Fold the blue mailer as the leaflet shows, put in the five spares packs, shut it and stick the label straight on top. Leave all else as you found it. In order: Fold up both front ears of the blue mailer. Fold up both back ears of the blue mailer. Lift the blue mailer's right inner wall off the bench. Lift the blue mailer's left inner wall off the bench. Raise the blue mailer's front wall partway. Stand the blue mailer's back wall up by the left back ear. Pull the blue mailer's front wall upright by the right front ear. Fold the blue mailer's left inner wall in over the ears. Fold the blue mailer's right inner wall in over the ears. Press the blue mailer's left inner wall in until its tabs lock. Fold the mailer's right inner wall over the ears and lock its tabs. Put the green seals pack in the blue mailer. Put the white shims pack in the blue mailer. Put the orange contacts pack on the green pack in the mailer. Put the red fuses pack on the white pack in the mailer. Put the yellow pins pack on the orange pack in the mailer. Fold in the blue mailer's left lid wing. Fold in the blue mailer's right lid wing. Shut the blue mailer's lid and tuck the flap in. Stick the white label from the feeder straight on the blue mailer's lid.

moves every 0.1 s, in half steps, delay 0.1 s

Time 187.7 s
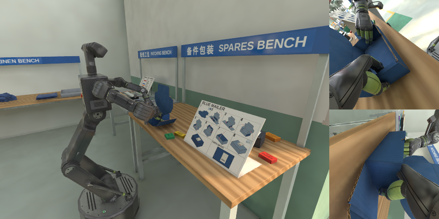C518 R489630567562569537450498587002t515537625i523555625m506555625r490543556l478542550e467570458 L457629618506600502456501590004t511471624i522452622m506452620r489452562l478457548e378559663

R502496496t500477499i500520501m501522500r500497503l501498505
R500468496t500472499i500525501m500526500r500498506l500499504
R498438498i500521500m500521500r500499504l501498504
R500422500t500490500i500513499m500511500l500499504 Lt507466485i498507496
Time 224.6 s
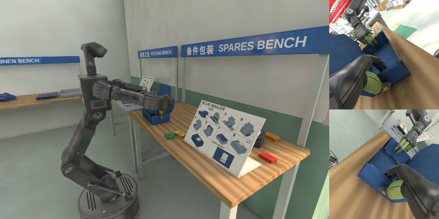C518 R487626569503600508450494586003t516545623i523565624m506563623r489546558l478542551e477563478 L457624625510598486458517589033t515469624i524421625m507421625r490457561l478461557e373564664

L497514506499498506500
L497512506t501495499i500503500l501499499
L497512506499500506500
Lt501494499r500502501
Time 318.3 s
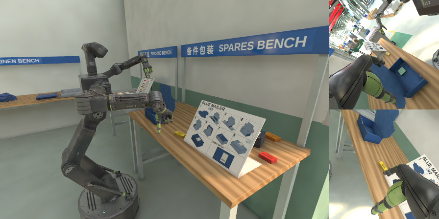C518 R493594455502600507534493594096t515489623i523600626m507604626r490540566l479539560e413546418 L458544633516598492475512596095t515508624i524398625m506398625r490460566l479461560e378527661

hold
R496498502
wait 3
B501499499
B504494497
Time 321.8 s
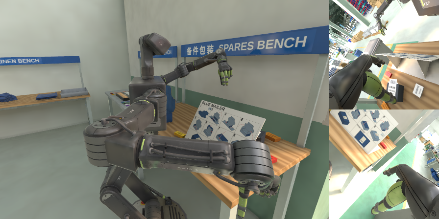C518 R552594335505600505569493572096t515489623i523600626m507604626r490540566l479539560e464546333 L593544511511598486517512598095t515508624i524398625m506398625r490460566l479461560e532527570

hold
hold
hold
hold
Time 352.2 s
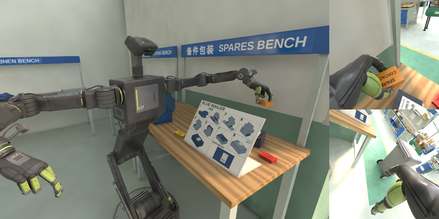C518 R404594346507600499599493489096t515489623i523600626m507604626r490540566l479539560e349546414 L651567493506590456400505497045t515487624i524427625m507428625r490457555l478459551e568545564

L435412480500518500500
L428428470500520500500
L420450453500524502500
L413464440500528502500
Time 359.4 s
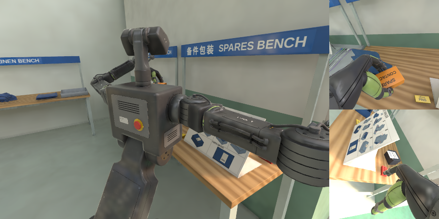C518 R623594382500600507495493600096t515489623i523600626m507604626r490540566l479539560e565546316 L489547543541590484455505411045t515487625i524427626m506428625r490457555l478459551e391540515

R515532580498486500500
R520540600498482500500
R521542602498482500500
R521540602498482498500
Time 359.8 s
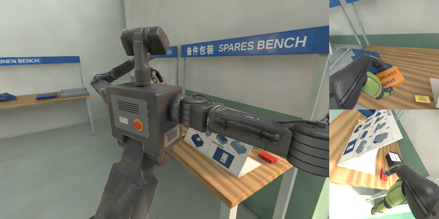C518 R627601398499600506484494599096t515489623i523600626m507604626r490540566l479539560e579547328 L489547543541590484455505411045t515487625i524427626m506428625r490457555l478459551e391540515

R519538602498484498500
R518538600498484498500
R518540600498482498500
R518538598500482498500
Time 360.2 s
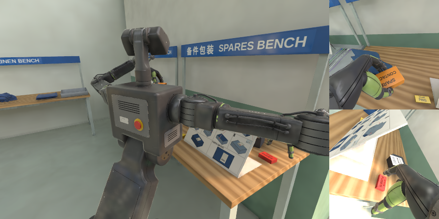C518 R632611420498600504471496596096t515489623i523600626m507604626r490540566l479539560e593549347 L489547543541590484455505411045t515487625i524427626m506428625r490457555l478459551e391540515

R516534590500484498500
R509520555
R500504518
hold
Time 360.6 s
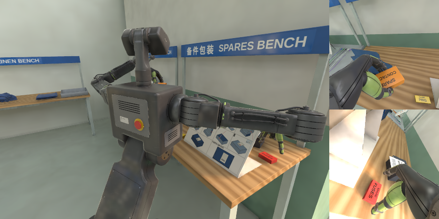C518 R635617436498600503463497593096t515489623i523600626m507604626r490540566l479539560e599551360 L489547544541590484455504411045t515487625i524427626m506428625r490457555l478459551e390540515

hold
R498498498500500500500
hold
R500518500
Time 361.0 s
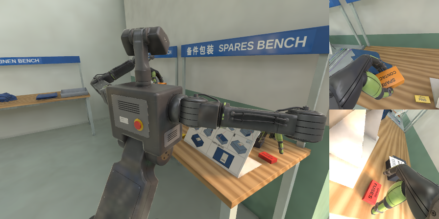C518 R635617435499600503463497593096t515489623i523600626m507604626r490540566l479539560e599551360 L489547543541590484455505411045t515487625i524427626m506428625r490457555l478459551e390540515

R500548500e506508519
R500562500 Lt502481497
R500550500
R498538500
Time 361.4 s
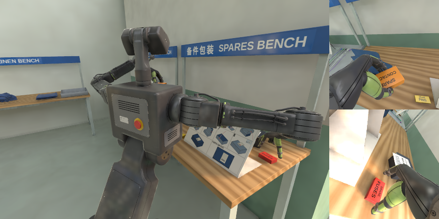C518 R635627435498600503463497593096t515489623i523600626m507604626r490540566l479539560e599554363 L489547543541590484455504411045t515487625i524427626m506428625r490457555l478459551e390539515

R498530500
R496522498
R498510498
hold
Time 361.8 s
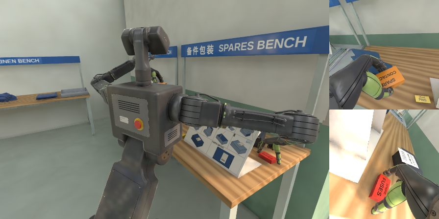C518 R635633435499600503463497593096t515489623i523600626m507604626r490540566l479539560e599556364 L489547543541590484455504411045t515487624i524427626m506428625r490457555l478459551e390539515

hold
R498496500
Rt500508501i501499499m500496500
Ri501499499
Ri501500499m500496500
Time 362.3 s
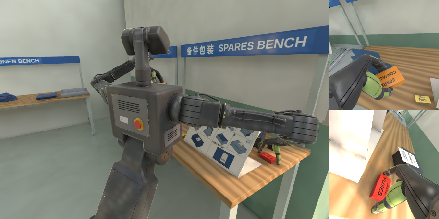C518 R635634435499600503463497593088t515495624i524596627m507601626r490540566l479539560e600556364 L489547543541590484455505411045t515487624i524427626m506428625r490457555l478459551e390539515

Rt500504500i500503498m500496500
Rt500504500i500504498m500496500
Rt500504500i500507498m500496500
Rt500504500i500509498m500496500
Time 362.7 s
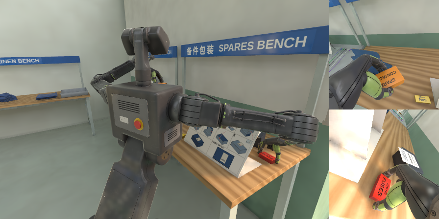C518 R635633435499600503463497593081t515501625i523596627m507597626r490540566l479539560e599556364 L489547543541590484455505411045t515487624i524427626m506428625r490457555l478459551e390539515

Rt500504500m500495500
Rt500504500m500495500
Rt500504500m500495500
Rt500501500m500500499
Rt500506500i500495501m500497499
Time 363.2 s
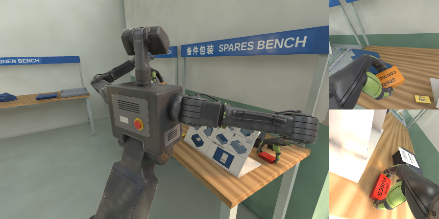C518 R635633435499600503463497593079t515504624i523604625m507592626r490540566l479539560e600556364 L489547543541590484455505411045t515487624i524427626m506428625r490457555l478459551e390539515

Rt500513500i500492502m500494500r500500497l500500498
Rt500518500i500490503m500491500l501500497
Rt500516500m500490500r500500497
Rt500514499i500494501m500487499r500500497l501501497
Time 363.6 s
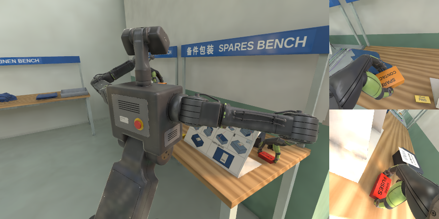C518 R635633435499600503463497593071t516508625i524596627m507593625r490540563l479539557e599556364 L489547543541590484455505411045t515487624i524427626m506428625r490457555l478459551e390539515

Rt500515499m500486499
Rr500500497l500500498
Ri500497500r500500497l500500498
R498482498
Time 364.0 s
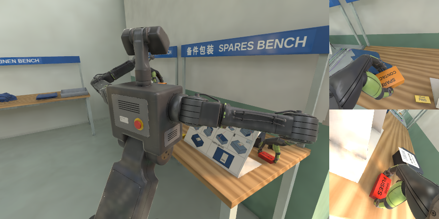C518 R635633435499600503463497593070t516508625i524594627m507592625r490540560l479539555e600556364 L489547543541590484455505411045t515487624i524427626m506428625r490457555l478459551e390539515

R498456498i500498500r500501497l500501498
R501432494
R505418486
R512408477t499516499r500501499l500501499
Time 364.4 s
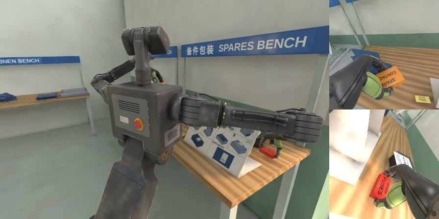C518 R636621434499600503463497593071t516508625i524594627m507593625r490541557l479540552e599552360 L489547543541590484455505411045t515487624i524427626m506428625r490457555l478459551e390539515

R517400467
R513396465500498500500
R507392468r499501499l500501499
R496390472500496500500
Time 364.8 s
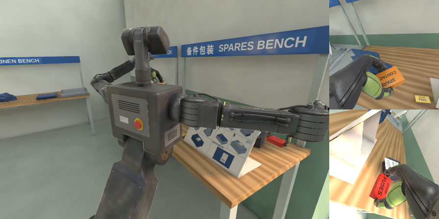C518 R639602429499600504462496592070t515508625i524594627m507593625r490542557l478541552e597549356 L489547543541590484455505411045t515487624i524427626m506428625r490457555l478459551e390539515

R490390475e493476489
R486390477498496500500e496474496
R484390477
R475396486500496502500
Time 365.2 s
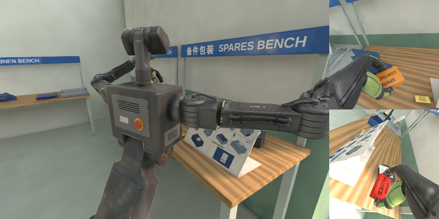C518 R637579424499600503460497591070t515508625i524594627m507593625r490542556l478542551e596544353 L489547543541590484455504411045t515487624i524427626m506428625r490457555l478459551e390539515

R458400500500494502500
R443408515498490500500
R434410522498490500500
R442424519500492500500
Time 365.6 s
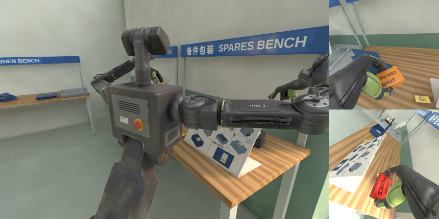C518 R626556426498600503454497589070t515508625i524594627m507593625r490542556l478542551e596539354 L489547543541590484455505411045t515487624i524427626m506428625r490457555l478459551e391540515

R461450511
R479476506500498500500
R492490501
hold
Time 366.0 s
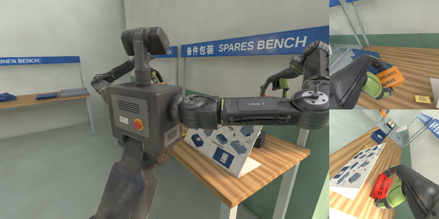C518 R621549428499600503453497588070t515508625i524594627m507593625r490542556l478542551e597538355 L489547543541590484455505411045t515487624i524427626m506428625r490457555l478459551e391540515

hold
hold
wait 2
B500503499
B501508497
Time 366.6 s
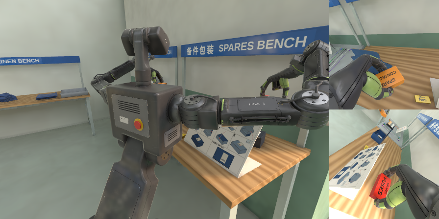C518 R621549428498600503453497588070t515508625i524594627m507593625r490542556l478542551e597538355 L489547543541590484455505411045t515487624i524427626m506428625r490457555l478459551e390540515

B501514495
B501520493
B502525490
B503530488
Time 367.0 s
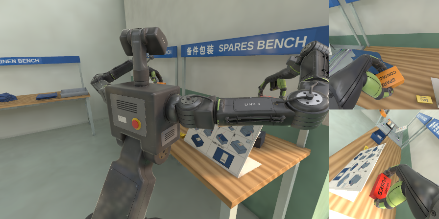C518 R618550429498600503454497589070t515508625i524594627m507593625r490542556l478542551e592538357 L488547546540590484454505411045t515487624i524427626m506428625r490457555l478459551e388540519

B503536486
B503541484
B504545482
B504549481
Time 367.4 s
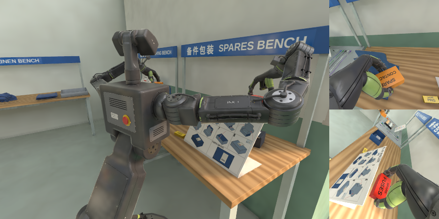C518 R605550434499600503458497591070t515508625i524594627m507593625r490542556l478542551e574538364 L481547557540590482450505414045t515487624i524427626m506428625r490457555l478459551e379540538

B504553480
B505557478
B506560477
B506562476
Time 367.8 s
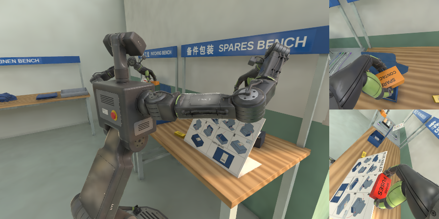C518 R589549441499600503464497593070t515508625i524594627m507593625r490542556l478542551e553538374 L473547572539590479444505417045t515487624i524427626m506428625r490457555l478459551e370540560

B505564475
B506566474
B506568474
B506569474
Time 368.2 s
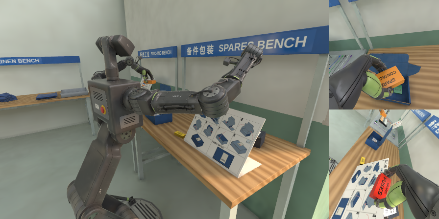C518 R571549451499600503471497596070t515508625i524594627m507593625r490542556l478542551e529538388 L465547591537590476438505421045t515487624i524427626m506428625r490457555l478459551e361540587

B506569473
B507568473
B506567474
B506566475
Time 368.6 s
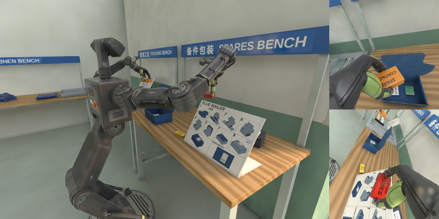C518 R554549463499600503478497597070t515508625i524594627m507593625r490542556l478542551e512538399 L458547609535590474433505426045t515487624i524427626m506428625r490457555l478459551e356540608

B506565475
B506563475
B505560477
B505557478
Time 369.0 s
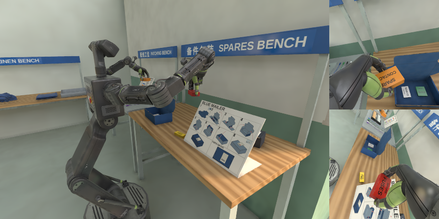C518 R535549477500600503486497599070t515508625i524594627m507593625r490542556l478542551e485538420 L452547632533590471427504432045t515487624i524427626m506428625r490457555l478459551e350540642

Lt501481497m500508498 B504553479
B504549481
B504545483
B504540484
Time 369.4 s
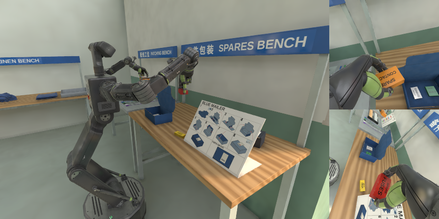C518 R523549489500600503492497600070t515508625i524594627m507593625r490542556l478542551e470538434 L449547648531590469423505436045t515487624i524426626m506428625r490457555l478459551e347540664

B503536486
B502531488
B502525490
B501519492
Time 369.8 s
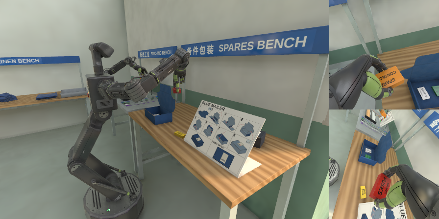C518 R516549496500600503496497600070t515508625i524594627m507593625r490542556l478542551e462538441 L448547658530590468421504439045t515487624i524426626m506428625r490457555l478459551e347540675

B501514495
B501509497
hold
hold
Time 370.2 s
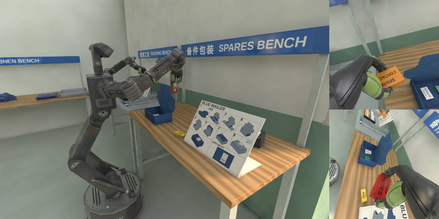C518 R512549499500600503498497600070t515508625i524594627m507593625r490542556l478542551e458538446 L447547662529590467420505441045t515487624i524426626m506428625r490457555l478459551e347540681

hold
hold
hold
hold
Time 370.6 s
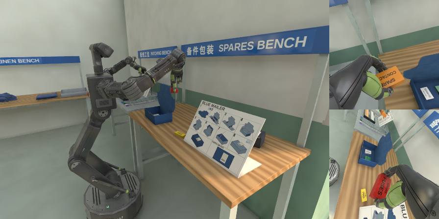C518 R513549499500600503498497600070t515508625i524594627m507593625r490542556l478542551e458538446 L448547662529590467420505441045t515487624i524426626m506428625r490457555l478459551e347540681

hold
hold
hold
R488534527500502500500 L511526465500506500500
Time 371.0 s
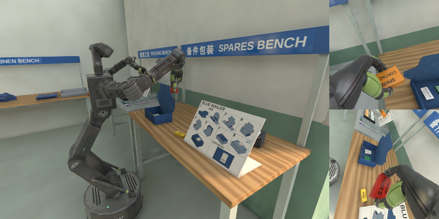C518 R513549499500600503498497600070t515508625i524594627m507593625r490542556l478542551e458538446 L448547662529590467420505441045t515487624i524426626m506428625r490457555l478459551e347540681

R479570554500506500500 L526554432500514500500
R476586564500508500500 L533568419500516500500
R476586564502508500500 L533566420500516500500
R474586566502506500500 L531566418500516500500
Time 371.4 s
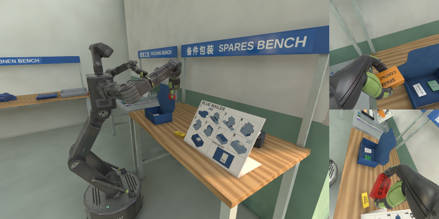C518 R509564510500600503502497600070t515508625i524594627m507593625r490542556l478542551e456541443 L453558648526590465414504448045t515487624i524426626m506428625r490457555l478459551e351541682

R474584566502506498500 L531566418500516498500
R474584566502506498500 L531566420500516498500e556516499
R474586568502508500500 L531566420500518500500e560514497
R474586568500508500500e517506515 L531566418500518500500
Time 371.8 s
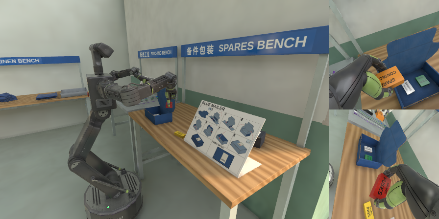C518 R503585526500600503507497600070t515508625i524594627m507593625r490542556l478542551e456545443 L461575629520590461408504461045t515487624i524426626m506428625r490457555l478459551e366546682

R476582564500506500500 L531566418500516500500
R482560549502504498500 L537562421500512500500
R485540531502504498500 L543562423500510500500
R493516513 L545560424500510498500
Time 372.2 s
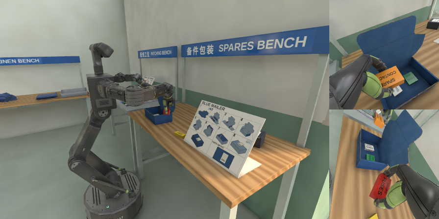C518 R500599536500600503511497599070t515508625i524594627m507593625r490542556l478542551e460547446 L469589611516590459404504471045t515487624i524426626m506428625r490457555l478459551e383552678

R496502504 L547558424500508498500
L551556424500508498500
L550556426500508500500e576536450
L546552434500506500500t503482497i499510498e566528451
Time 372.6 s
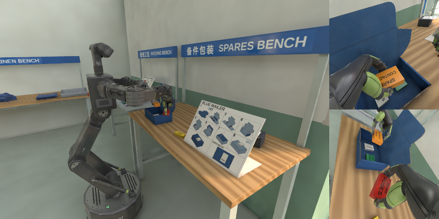C518 R499600536501600504511496599070t515508625i524594627m507593625r490542556l478542551e460547446 L480602594513590458403504478045t515487624i524426626m506428625r490457555l478459551e400561669

L537542445500506498500
L521522468
hold
hold
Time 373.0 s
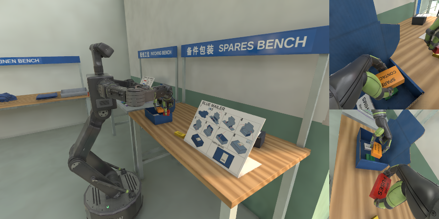C518 R500600536501600504511496599070t515508625i524594627m507593625r490542556l478542551e460547446 L486608586513590458402505480045t516487624i524426626m506428625r490457555l478459551e407565663

hold
L498498502
hold
R498498500 Lt500481497
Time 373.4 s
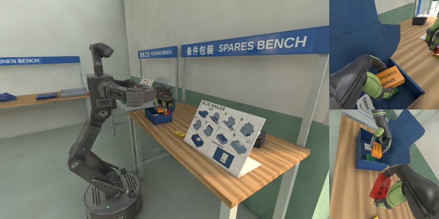C518 R499600536501600504511496599070t515508625i524594627m507593625r490542556l478542551e460547446 L485608587513590458402505480045t516487624i524426626m506428625r490457555l478459551e407565663

R498498500
hold
hold
L496536502
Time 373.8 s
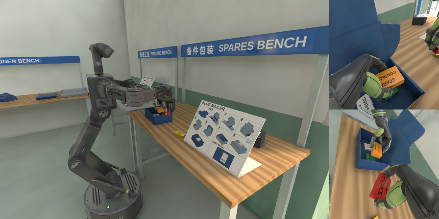C518 R500600536501600504511496599070t515508625i524594627m507593625r490542556l478542551e460547446 L485608586513590458402505480045t515487624i524427626m506428625r490457555l478459551e406565663

L498572502
L496576500
L498554500500500500500
L498540502e499520492
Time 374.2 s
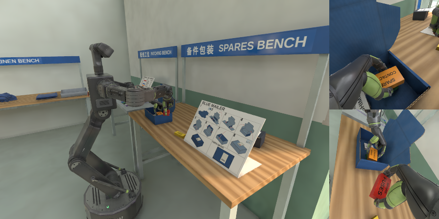C518 R500600536501600504511496599070t515508625i524594627m507593625r490542556l478542551e460547446 L486623586512590458402504480045t515487624i524427626m506428625r490457555l478459551e405574661

L496530502e501512494
L496516502
hold
hold
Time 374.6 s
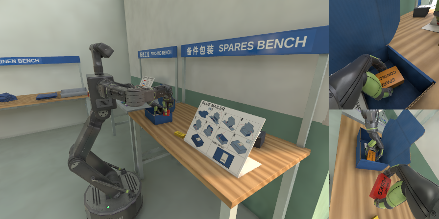C518 R500600536501600504511496599070t515508625i524594627m507593625r490542556l478542551e460547446 L485627586513590458402505480045t515487624i524427626m506428625r490457555l478459551e405575660

hold
Lt501491499i500505499m500504499
Lt500499500i500500501m500501500
Lt500502500i500498500m500498500
Lt500504500i500496500m500496500
Lt500508500i500488499m500487500r500501502l500501501
Lt500506500m500488500r500504503l500502505
Lt500501500i500493499m500492500r500501505l500501504
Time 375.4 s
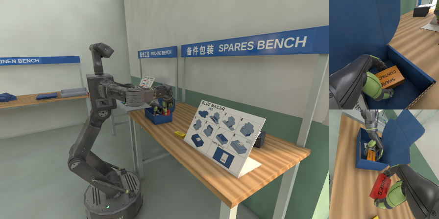C518 R500600536501600504511496599070t515508625i524594627m507593625r490542556l478542551e460547446 L485627586513590458402504480060t515494624i524418626m506419625r490458556l478459551e405575660

Lt500497500i500499500r500501504
Lr500500506l501501504
Lr500501505l501501504
L498486502r500500504l501501504
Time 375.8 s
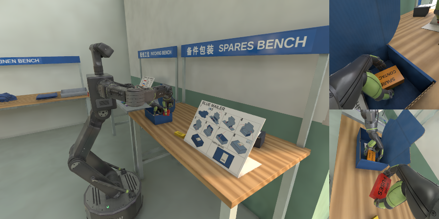C518 R500600536501600504511496599070t515508625i524594627m507593625r490542556l478542551e460547446 L485627586513590458402504480063t515492624i524415625m506414625r490460563l478461557e405575660

L498464502r500500502
L498438500
L498414500e511450511
L498412500e511448509
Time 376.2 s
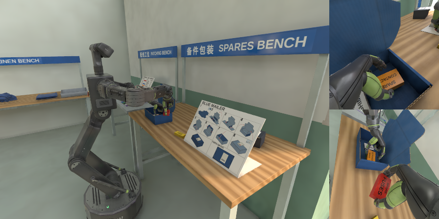C518 R500600536501600504511496599070t515508625i524594627m507593625r490542556l478542551e460547446 L485618586513590458402504480062t515492624i524415626m506414625r490460566l479461559e406569662

L498432500e510460505
L498460500
L496482500
hold
